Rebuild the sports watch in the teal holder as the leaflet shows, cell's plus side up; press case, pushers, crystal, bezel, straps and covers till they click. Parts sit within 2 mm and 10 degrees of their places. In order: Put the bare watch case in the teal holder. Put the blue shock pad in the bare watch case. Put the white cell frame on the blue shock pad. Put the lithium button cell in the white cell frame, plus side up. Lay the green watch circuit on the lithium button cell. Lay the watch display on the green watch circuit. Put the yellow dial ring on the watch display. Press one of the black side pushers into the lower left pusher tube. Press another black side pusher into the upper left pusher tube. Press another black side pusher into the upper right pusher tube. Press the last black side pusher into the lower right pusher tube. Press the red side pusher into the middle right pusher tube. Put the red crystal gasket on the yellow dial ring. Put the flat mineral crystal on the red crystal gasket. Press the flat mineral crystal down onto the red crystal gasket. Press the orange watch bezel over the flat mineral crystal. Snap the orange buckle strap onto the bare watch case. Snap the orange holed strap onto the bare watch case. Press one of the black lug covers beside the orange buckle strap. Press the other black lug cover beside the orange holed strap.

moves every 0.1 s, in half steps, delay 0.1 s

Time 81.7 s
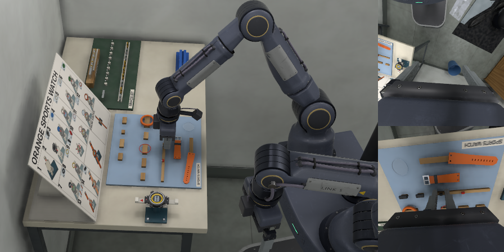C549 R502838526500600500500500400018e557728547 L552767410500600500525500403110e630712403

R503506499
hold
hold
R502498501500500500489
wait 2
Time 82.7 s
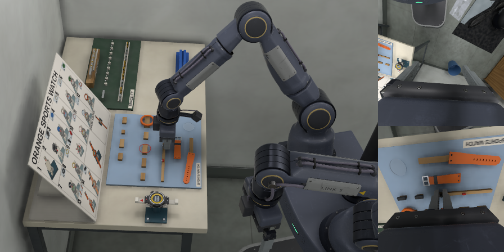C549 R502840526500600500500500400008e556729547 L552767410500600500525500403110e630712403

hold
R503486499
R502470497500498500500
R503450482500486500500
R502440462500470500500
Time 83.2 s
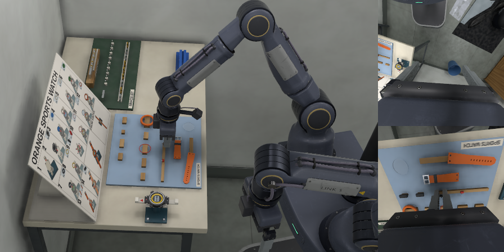C549 R502836525500600500502500400008e558728547 L552767410500600500525500403110e630712403

R501444428500452500500
R503454397500436500500
R503468383500428500500
R503482383500426500500e466518465
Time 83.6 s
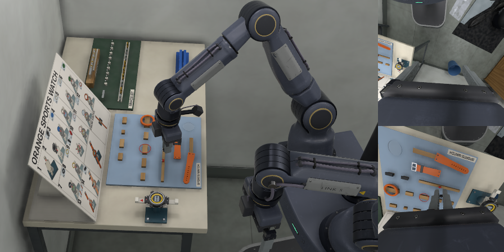C549 R502824508500600500541500409008e560725544 L552767410500600500525500403110e630712403

R502494387500432500500e461524461
R502502392500440500500
R503514415500454500500
R502522441499470502500
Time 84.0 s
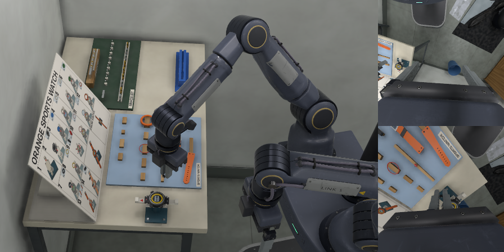C549 R502824484500600501579500438008e552730535 L552767410500600500525500403110e630712403

R502528470499486502500
R501530491
R502520501
hold
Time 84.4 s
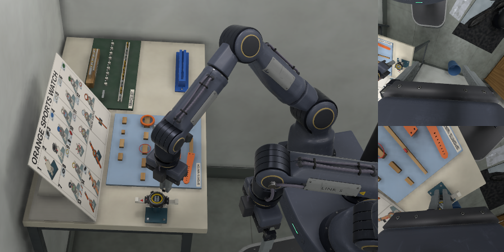C549 R502830478500600501584500446008e548734530 L552767410500600500525500403110e630712403

hold
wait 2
R499498497
R499498494
R497498493
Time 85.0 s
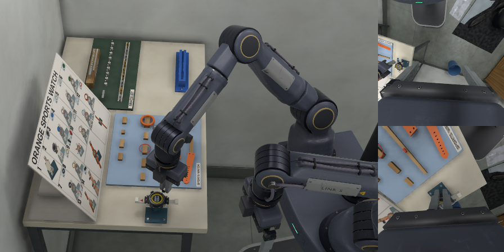C549 R502830478500600500584500446008e547734529 L552767410500600500525500403110e630712403

R497498493
R497498493
R499498494
R498498496
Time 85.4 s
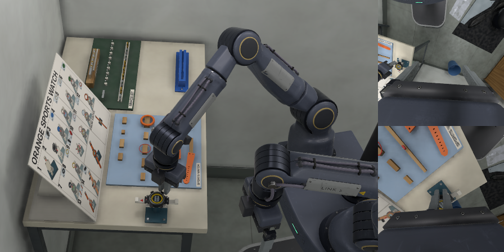C549 R501830477500600501584500446008e547735528 L552767410500600500525500403110e630712403

hold
hold
R499498497
R501498498499498502505
hold
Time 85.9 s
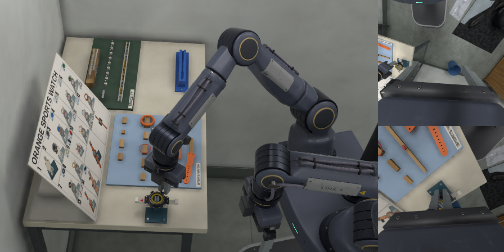C549 R501830477501600501584500446008e547735528 L552767410500600500525500403110e630712403

hold
R501498498
hold
hold
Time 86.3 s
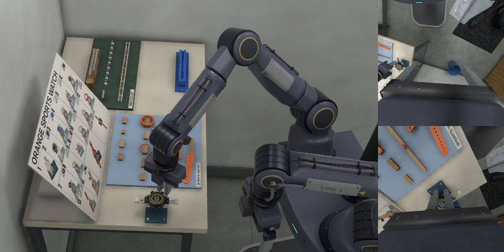C549 R501830476500600501584500446013e547735528 L552767410500600500525500403110e630712403

R503496502
R503482502
R501468506500504500500
R501464530500520500500
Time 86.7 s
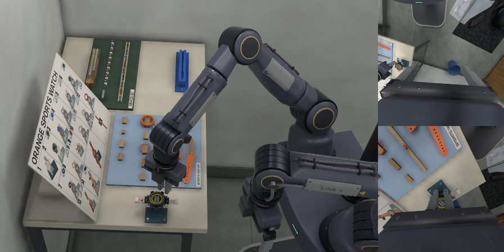C549 R501828476500600501584500446013e547734528 L552767409500600500525500403110e630712403

R503468558500538500503
R504482583500556500500
R504498593500568500505
R505514595500574500500
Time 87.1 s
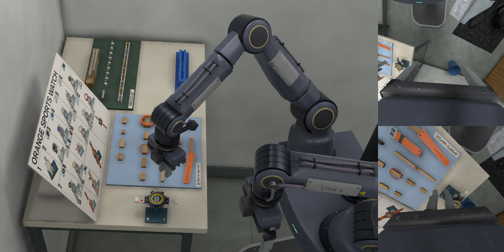C549 R501823490500600501563500422018e553729534 L552767410500600500525500403110e630712403

R504526590500574500500
R504540576500566500500
R504548561500556500500
R504546537499540502500
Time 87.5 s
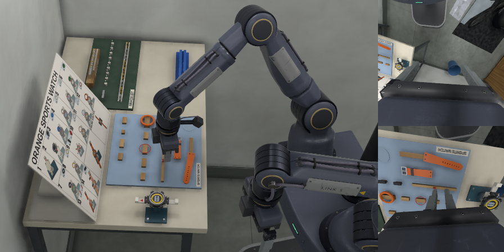C549 R502830508500600500515500401018e557726540 L552767410500600500525500403110e630712403

R501536516499522502500
R501518506500510500500
hold
R503498499
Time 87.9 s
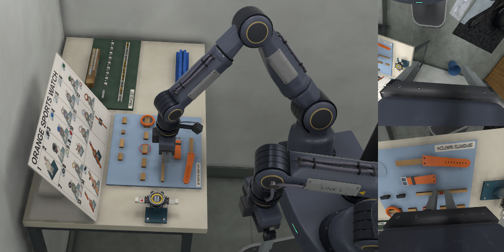C549 R502836511500600500499500400018e555728541 L552767410500600500525500403110e630712403

hold
R503500499
R503508499
R503514499
R502514501
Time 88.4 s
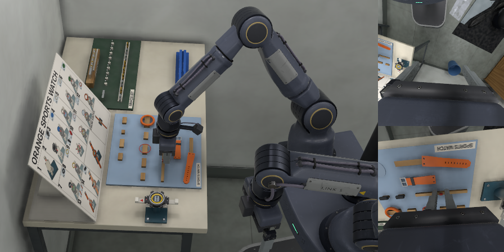C549 R502838511500600500500500400018e555728540 L552767410500600500525500403110e630712403

R502510501
R502506501
hold
hold
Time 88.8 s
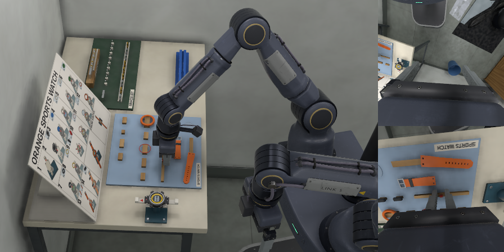C549 R502840511500600500500500400018e554729540 L552767410500600500525500403110e630712403

R501500498500500500489
hold
hold
hold
hold
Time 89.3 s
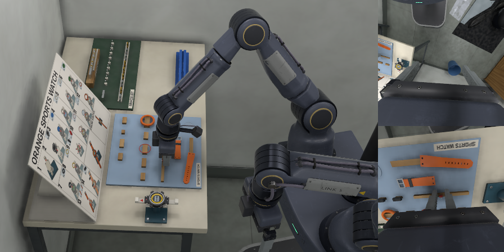C549 R502840511500600500500500400016e553729540 L552767410500600500525500403110e630712403

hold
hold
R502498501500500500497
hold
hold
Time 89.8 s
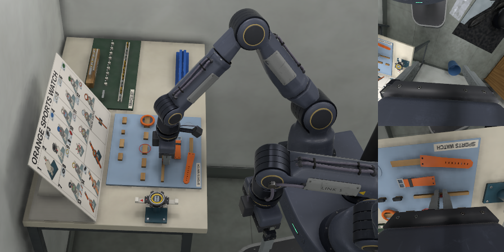C549 R502840511500600500500500400008e553729540 L552767410500600500525500403110e630712403

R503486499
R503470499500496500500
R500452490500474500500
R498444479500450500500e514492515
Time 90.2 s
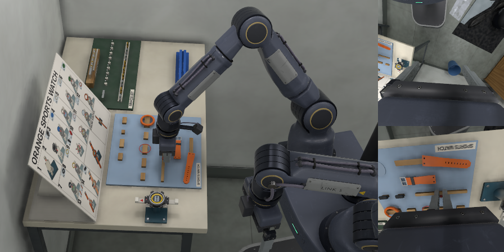C549 R502836511500600500504500400008e555728540 L552767410500600500525500403110e630712403

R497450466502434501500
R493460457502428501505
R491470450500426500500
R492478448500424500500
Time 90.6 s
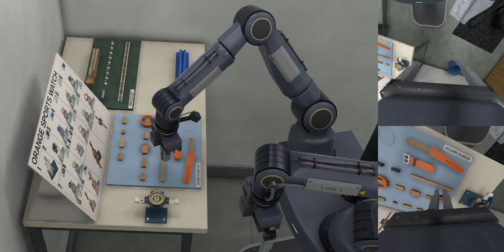C549 R500826503500600500551500414009e556727542 L552767410500600500525500403110e630712403

R494486449500426500500
R491490445500424500500
R491496443500426500500
R491502443500428500500
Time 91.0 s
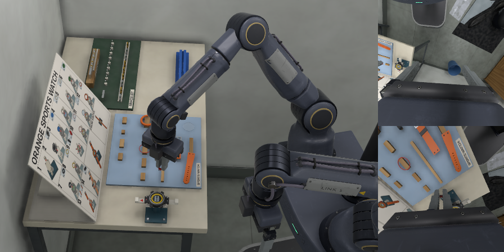C549 R498823491500600501589500455008e552731539 L552767410500600500525500403110e630712403

R491514445499434502500
R495524455499446502500
R498530474500470500500
R501530491500490500500
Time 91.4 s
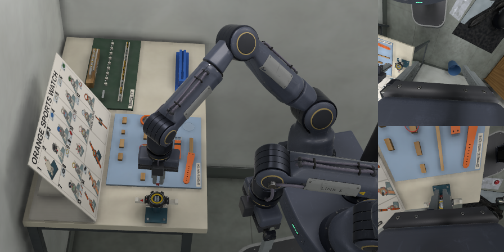C549 R496827480500600500600500498008e546736534 L552767410500600500525500403110e630712403

R500518500
hold
R502500501
hold
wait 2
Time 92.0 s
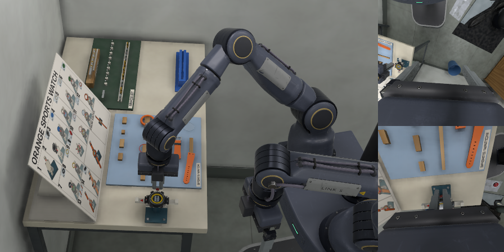C549 R496831480500600500600500499008e544738532 L552767410500600500525500403110e630712403

R503498502
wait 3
R501498498500498500500
R502498494
R501498491
R501498491
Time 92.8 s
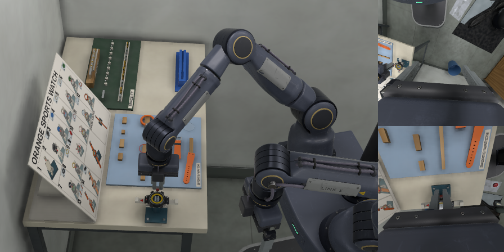C549 R496830479500600500600500500008e544738532 L552767410500600500525500403110e630712403

R500500493
R502498494
R503498495
hold
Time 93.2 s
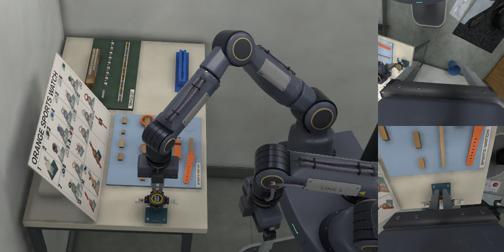C549 R496831478500600501600500500008e543739531 L552767410500600500525500403110e630712403

R502498497
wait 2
R503498499
R503498499497500501514
R503498499498500499505
R503498499500500500500
hold
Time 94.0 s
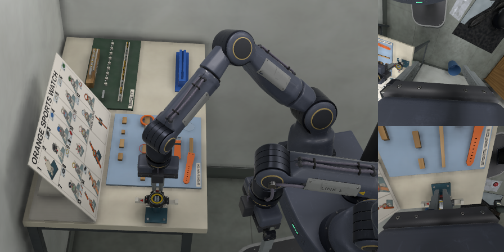C549 R496831478500600500600500500009e544739531 L552767410500600500525500403110e630712403

R503496499
R502482501
R500468507500502500500
R494464533500506500500
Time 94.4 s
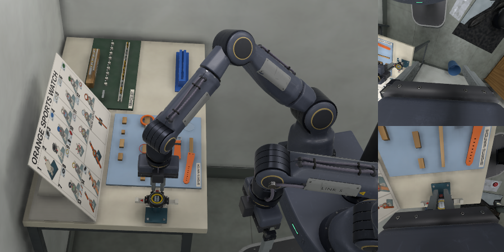C549 R496829478500600500600500500013e544738531 L552767409500600500525500403110e630712403

R486468566500512500519e515490542
R475482599500522500500
R470498620500528500532
R468514631500532500500
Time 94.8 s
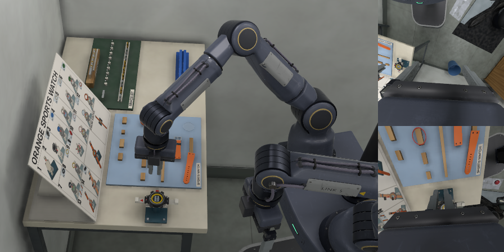C549 R493823491500600500600500490015e548735539 L552767410500600500525500403110e630712403

R470526620500532500500
R474540601500528500500
R481548577500520500500
R491546545500512500500
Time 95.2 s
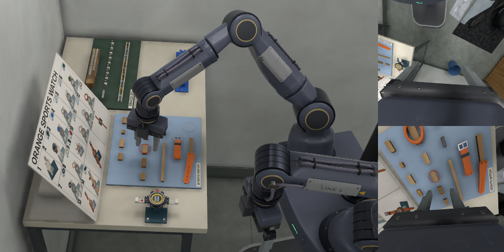C549 R486829517500600500595500468045e549737549 L552767410500600500525500403110e630712403

R498536520502508501500
R500520507502504501500
hold
hold
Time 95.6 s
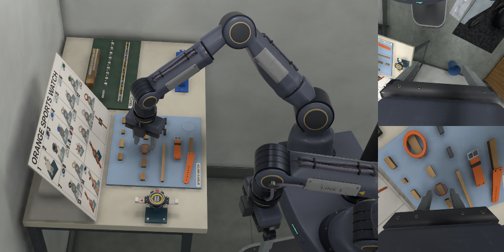C549 R484837523500600500592500461045e547740551 L552767410500600500525500403110e630712403

R503498499
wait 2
R503508499
R503518499
R503520499
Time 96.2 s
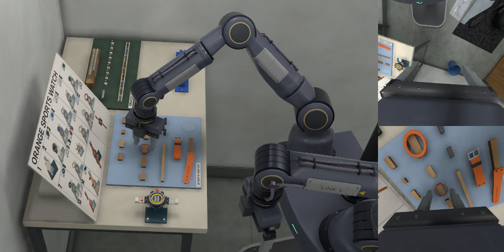C549 R484837523500600500592500461045e547740551 L552767410500600500525500403110e630712403

R500512500
R503506499
hold
hold
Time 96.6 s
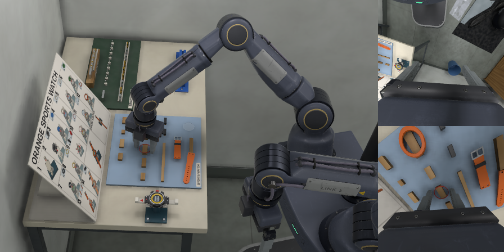C549 R484841523500600500592500461045e546742551 L552767410500600500525500403110e630712403

hold
R502498501500500500497
hold
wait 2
R501498498500500500497
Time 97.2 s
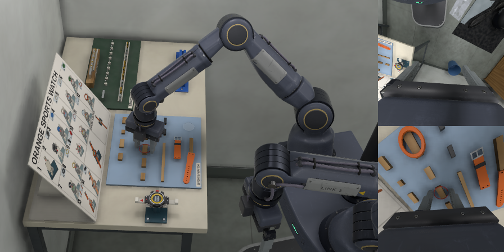C549 R484841523500600500592500461042e546742551 L552767410500600500525500403110e630712403

hold
R503500499500500500497
hold
hold
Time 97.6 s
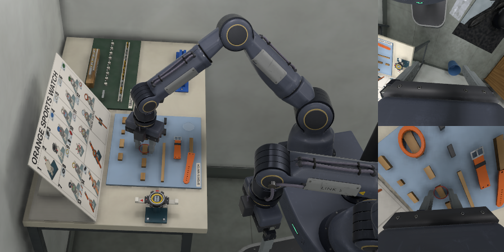C549 R484841523500600500592500461037e545742551 L552767410500600500525500403110e630712403

R502498501
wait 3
R503486499
R502470497
R505450482
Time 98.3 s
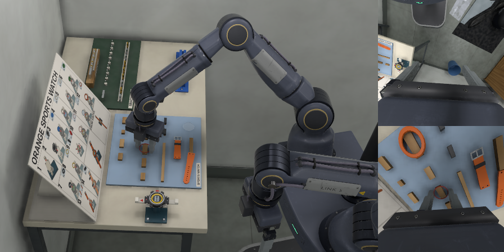C549 R484840523500600500592500461037e546741551 L552767410500600500525500403110e630712403

R510442461
R517442426
R523454399
R528466386e493492454
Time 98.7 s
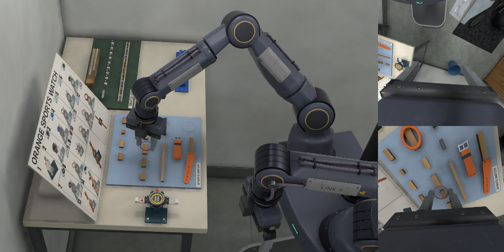C549 R486829514500600500592500461037e549736547 L552767410500600500525500403110e630712403

R528478378
R527488383
R527496387
R524502402
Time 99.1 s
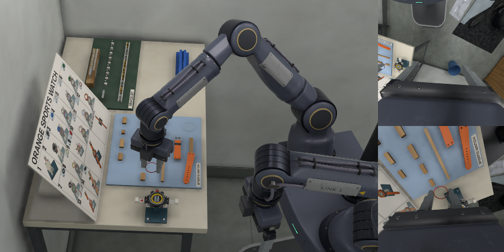C549 R492824489500600501592500461037e547735536 L552767410500600500525500403110e630712403

R520508419
R513514443
R508516467
R505510486
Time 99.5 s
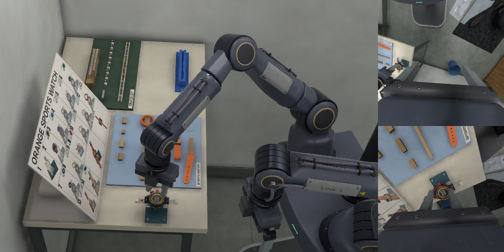C549 R496826471500600501592500461037e544738525 L552767409500600500525500403110e630712403

hold
hold
hold
R502500501
R502504501
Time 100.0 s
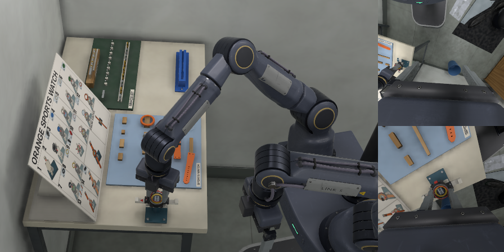C549 R496827469500600500592500461037e544739523 L552767410500600500525500403110e630712403

hold
R502502501499500502505
hold
hold
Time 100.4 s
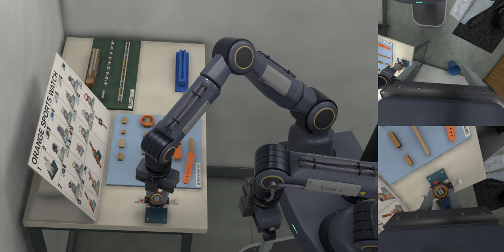C549 R496828469500600500592500461037e544739523 L552767409500600500525500403110e630712403

hold
hold
hold
R502486501
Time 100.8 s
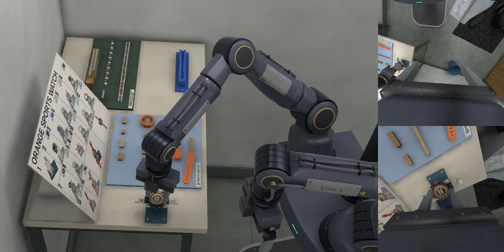C549 R496828469500600500592500461042e544739523 L552767409500600500525500403110e630712403

R503474507
R510470528
R518474561
R527482591
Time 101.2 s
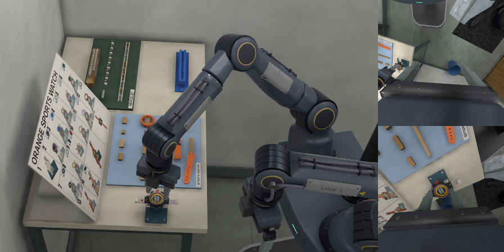C549 R497824471499600500592500461042e546736526 L552767409500600500525500403110e630712403

R532488612
R537494623
R538500621501500498503
R536506620
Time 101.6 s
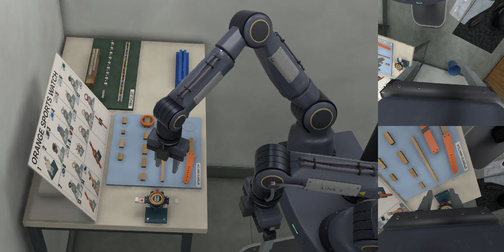C549 R503821494499600500592501461042e556728541 L552767410500600500525500403110e630712403

R535508619
R536512617
R536516620
R534524616
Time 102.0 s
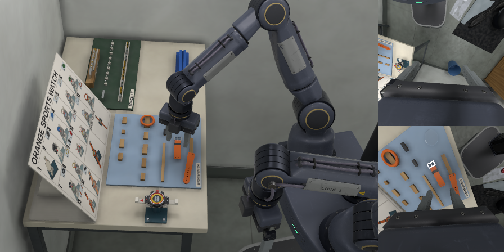C549 R511824520500600500592500461045e568723553 L552767410500600500525500403110e630712403

R533530610
R528536593
R521538568e505510525
R515538545500502500500
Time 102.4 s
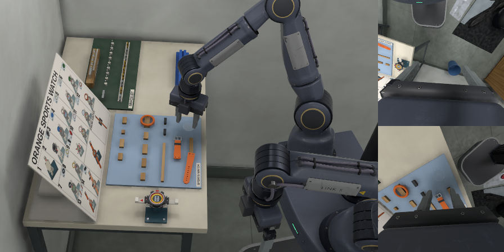C549 R517830543500600500592500462045e575721560 L552767410500600500525500403110e630712403

R507530522
R503516507
hold
hold
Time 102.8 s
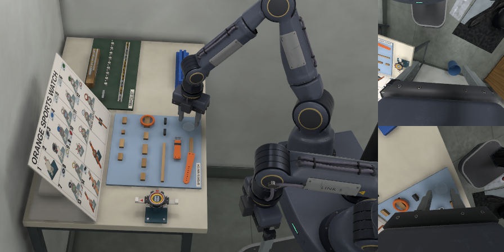C549 R519837550500600500592500461045e574724563 L552767410500600500525500403110e630712403

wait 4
R501498498
hold
hold
hold
R503512499
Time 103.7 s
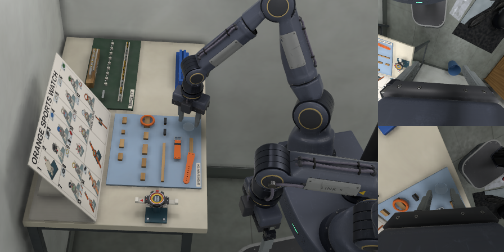C549 R519837549500600500592500461045e574724563 L552767410500600500525500403110e630712403

R503524499
R502526501
R503520499
R501512498
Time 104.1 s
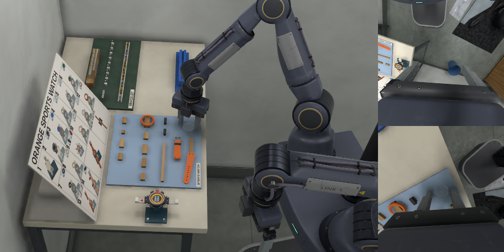C549 R519842549500600500592500461045e571725563 L552767410500600500525500403110e630712403

R501506498
hold
hold
hold
R503504499500500500497
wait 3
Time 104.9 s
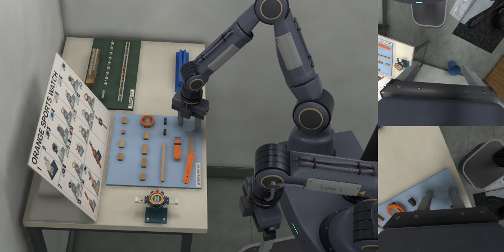C549 R519842549500600500592500461045e570726563 L552767410500600500525500403110e630712403

hold
R502504501500500500497
hold
R502504501500500500497
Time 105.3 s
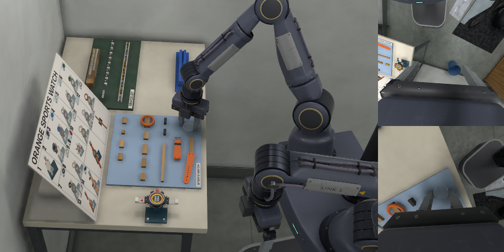C549 R519842549500600500592500461039e570726563 L552767410500600500525500403110e630712403

hold
hold
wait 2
R502490501
R501474498
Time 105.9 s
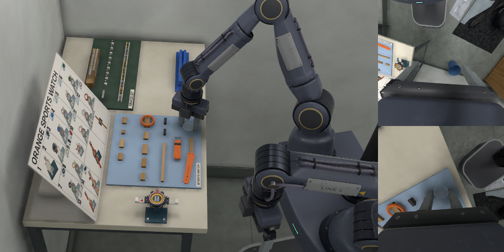C549 R519842549500600500592500461037e570726563 L552767410500600500525500403110e630712403

R498454482
R491442457
R481442426
R472450400
